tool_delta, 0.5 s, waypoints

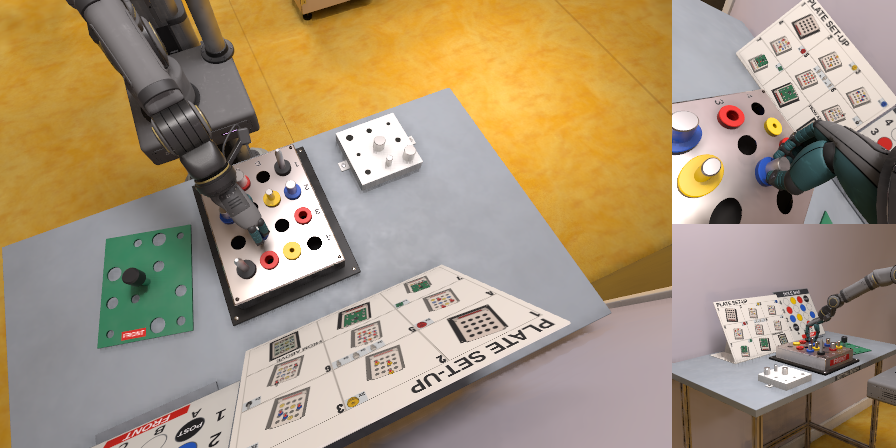R -155 576 225, 0 100 0, 57 0 -82, 14, tips 13 25 105, 18 52 105, 3 52 105. Base. Camera 660, -1 93 37, 100 1 0

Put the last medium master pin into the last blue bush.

R500500502500500500510t500494500i500506500m500507500 B500500500
